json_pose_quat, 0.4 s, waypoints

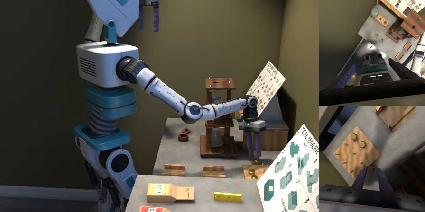R 488 -585 780, -2 -22 -97, 7 97 -22, 38. L 302 4 1351, 0 0 -100, 0 -100 0, 128. Base. Camera -721 -1444 1555, 56 75 -34, 79 -61 -3
{"right": {"position": [0.488, -0.585, 0.780], "rotation": [0.005, -0.034, -0.993, 0.113], "gripper": 0.038}, "left": {"position": [0.302, 0.004, 1.351], "rotation": [0.001, 1.000, 0.000, 0.001], "gripper": 0.128}, "base": [0.000, 0.000, 0.000]}

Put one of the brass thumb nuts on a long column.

{"right": {"position": [0.489, -0.594, 0.740], "rotation": [0.005, -0.039, -0.993, 0.113]}, "left": {"position": [0.303, 0.004, 1.350]}}
